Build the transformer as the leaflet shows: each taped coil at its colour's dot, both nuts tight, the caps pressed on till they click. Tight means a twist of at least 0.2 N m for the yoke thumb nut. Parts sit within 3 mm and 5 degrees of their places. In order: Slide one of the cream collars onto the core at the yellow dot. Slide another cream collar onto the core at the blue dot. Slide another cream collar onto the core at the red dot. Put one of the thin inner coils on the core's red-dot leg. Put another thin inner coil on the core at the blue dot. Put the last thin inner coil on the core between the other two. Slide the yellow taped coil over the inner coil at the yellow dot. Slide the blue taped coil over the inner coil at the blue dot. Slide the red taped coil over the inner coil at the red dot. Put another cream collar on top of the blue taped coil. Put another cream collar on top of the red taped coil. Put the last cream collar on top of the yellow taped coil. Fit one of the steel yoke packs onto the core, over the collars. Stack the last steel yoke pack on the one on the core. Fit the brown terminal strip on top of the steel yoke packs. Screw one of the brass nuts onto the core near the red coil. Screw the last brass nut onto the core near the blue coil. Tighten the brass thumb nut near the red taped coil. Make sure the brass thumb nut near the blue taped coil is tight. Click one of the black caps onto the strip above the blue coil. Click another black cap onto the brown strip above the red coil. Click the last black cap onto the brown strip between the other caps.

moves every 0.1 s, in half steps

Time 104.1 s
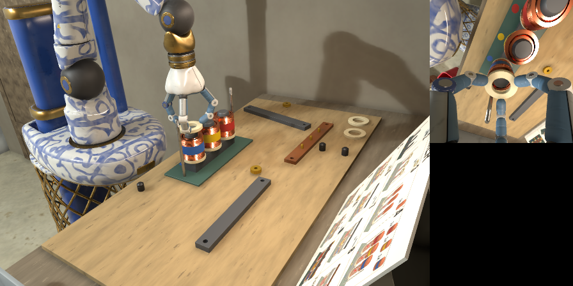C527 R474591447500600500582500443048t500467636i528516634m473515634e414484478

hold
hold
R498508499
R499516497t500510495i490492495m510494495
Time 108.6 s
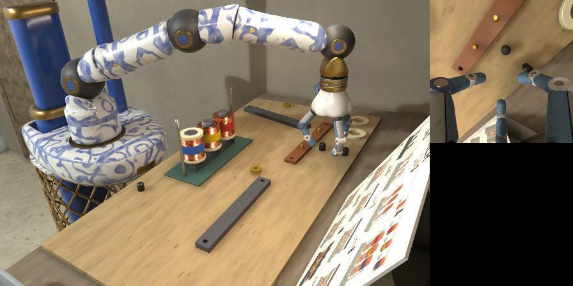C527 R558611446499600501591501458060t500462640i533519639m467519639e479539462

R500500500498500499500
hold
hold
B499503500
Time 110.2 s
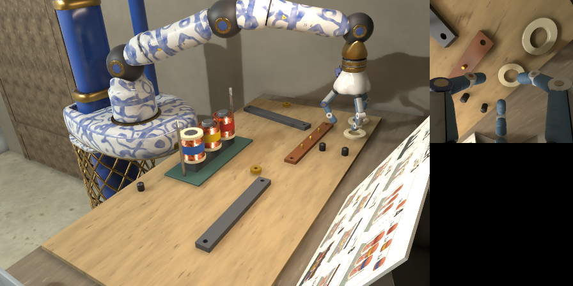C527 R580611478500600500591500458060t500462640i533519639m467519639e502539496

B492540499
B493536499
B494533499
B495527500
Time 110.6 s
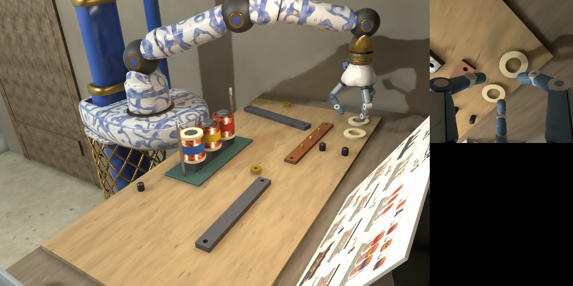C527 R590611493500600500591500458060t500462640i533519639m467519639e511539510

B496520500
B497514500
B498508500
hold
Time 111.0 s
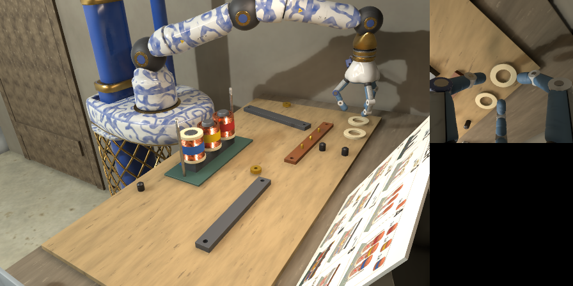C527 R594611499500600500591500458060t500462640i533519639m467519639e515539515

hold
hold
hold
R502512501
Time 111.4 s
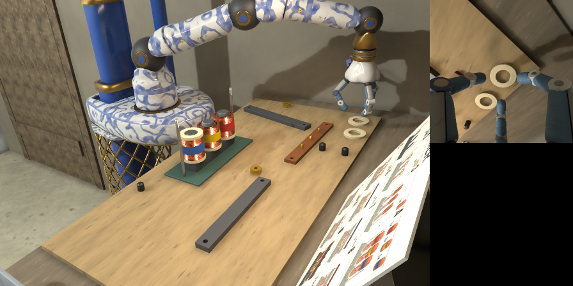C527 R593611499500600500591500458060t500462640i533519639m467519639e515539515

R503526499
R504536500
R504536500
R502530501
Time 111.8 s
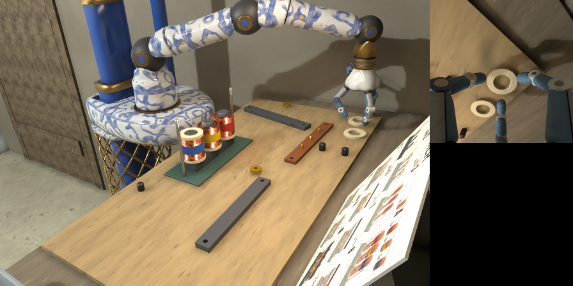C527 R594618499500600500591500458060t500462640i533519639m467519639e516542515

R500520500
R498510499
hold
hold
Rt500501498i497498497m503499497
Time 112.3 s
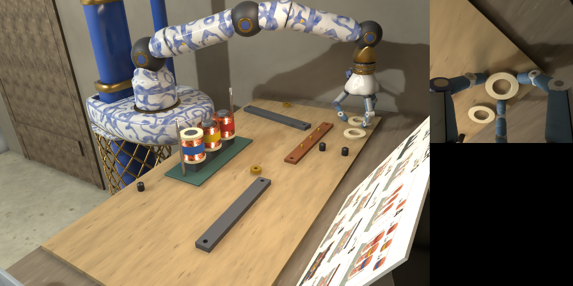C527 R594620499500600500591500458059t500463639i533519639m467519639e516543515

Rt500508494i492495494m507496494
Rt500511494i489494494m510494494
R500500500t500507498i501500500m502499499
Rt500499503i497498500m503499500
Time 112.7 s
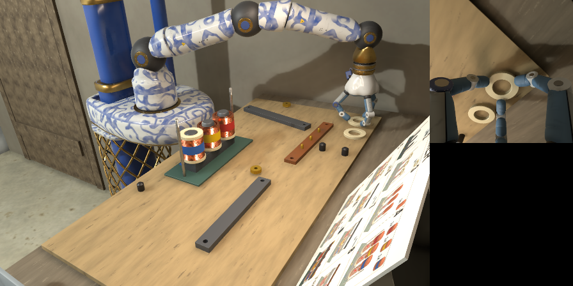C527 R594620499500600500591500458048t500470634i528516635m472516635e516543515

Ri496497500m504499500
Ri494497497m505498498
Rt500501499
Ri495498497
hold
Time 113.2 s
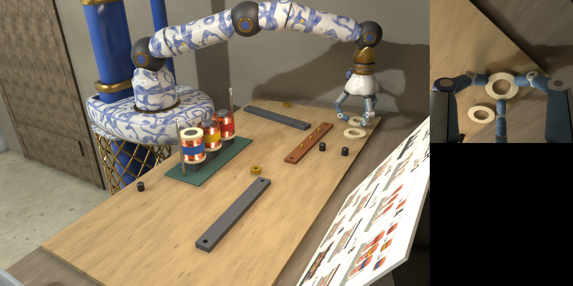C527 R594620499500600500591500458049t500467636i528516634m472516635e516543515

Rt500503499i494497498
R500500500i493496497m506498497
Rt500504499i492496497m507497497
R500498500t500505498m508497496
R500494500i490495496m509496496
R500482500t500506498m510496496
R497468501t500507497i489494495
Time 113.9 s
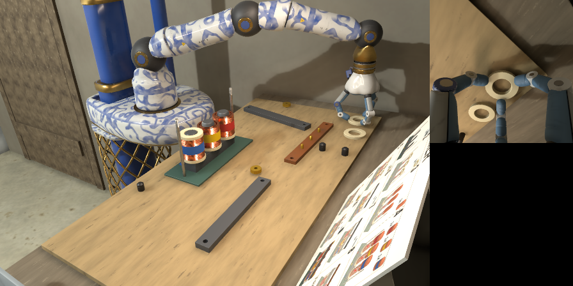C527 R594619499500600500591500458048t500468636i528516634m472515634e516543515

R481450497i488494495m511495495
R462434490500502500500
R440424483
R425426480500504500500t500508497
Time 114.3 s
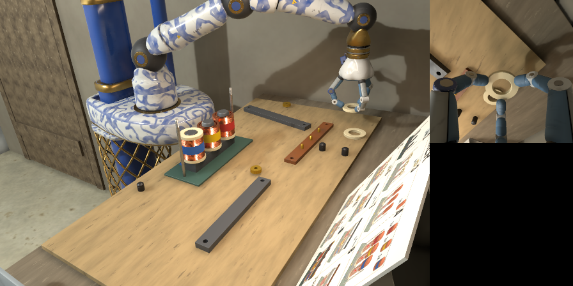C527 R587606497500600500590499457048t500468636i528516634m472515634e509527514

R416434479502506501500
R411438479502506501500
R410444478501504503500
R407446478501504503500
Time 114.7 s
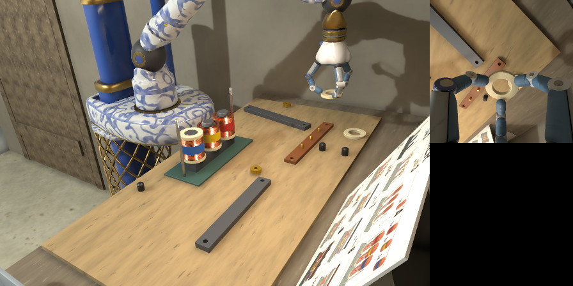C527 R568593493501600500589499454048t500468636i528516634m472515634e493508513

R405450477501504503500
R405452474501506503500
R405454474501506503500m512496496
R402456475
